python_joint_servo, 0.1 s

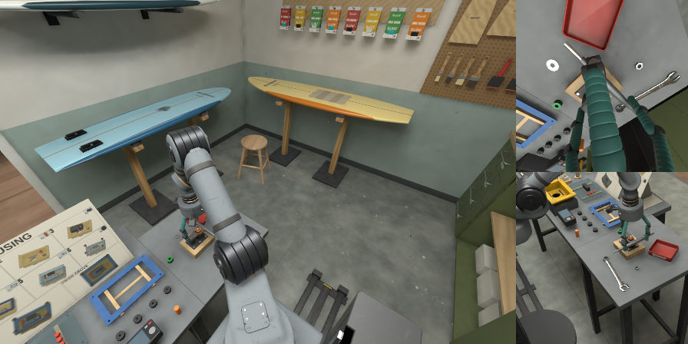R joints 38 -20 45 109 -7 29 -26, 527 -208 72, 0 0 -100, 0 -100 0, 114. Torso joints 828. Base. Camera -9 100 853, 46 -63 -63, -81 -59 0
arm.servo_j([0.660, -0.342, 0.791, 1.907, -0.122, 0.512, -0.455])
arm.gripper.move(0.114)
torso.move(0.828)
base.move(0.000, 0.000, 0.000)

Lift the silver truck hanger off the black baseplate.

arm.servo_j([0.660, -0.342, 0.775, 1.910, -0.126, 0.527, -0.459])
arm.gripper.move(0.095)
